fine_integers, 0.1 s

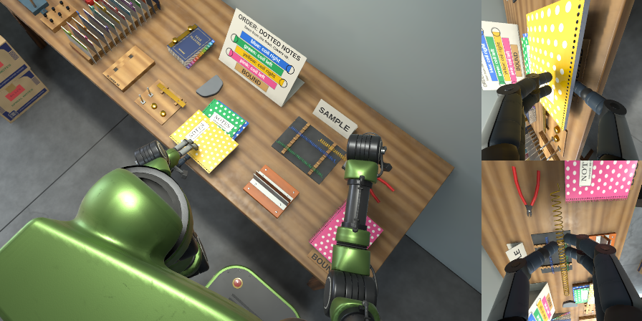R 612 55 208, -7 1 -100, -100 2 7, 8, tips 0 -14 145, 12 11 146, -12 11 146. L 358 515 51, 77 -4 -64, -64 4 -77, 30, tips 0 24 145, 12 -23 146, -12 -23 147. Base. Camera 93 43 1336, 26 23 -94, 65 -76 -1
61165,5460,20778,21650,-22162,-780,792,0,-1372,14468,1151,1127,14628,-1151,1133,14564,35809,51527,5060,-16582,17514,-8158,2999,0,2430,14523,1152,-2279,14643,-1151,-2280,14659,0,0,0

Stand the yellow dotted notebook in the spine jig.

61174,5462,20770,21642,-22155,-781,0,0,-556,14176,1152,431,14328,-1151,441,14251,36257,51462,5018,-16597,17512,-8155,2981,0,2417,14521,1151,-2327,14629,-1152,-2252,14656,-1,6,1
